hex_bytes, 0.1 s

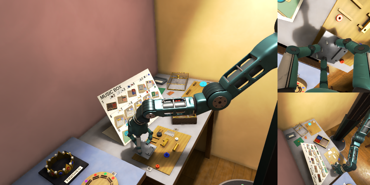R -62 673 692, -1 100 0, 85 1 -52, 50, tips 0 -18 148, 36 21 152, -35 20 152. Base. Camera 734, -5 48 87, 99 10 0

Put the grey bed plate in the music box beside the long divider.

8027FF7F2800800800C28800800800800800800800800800800800800
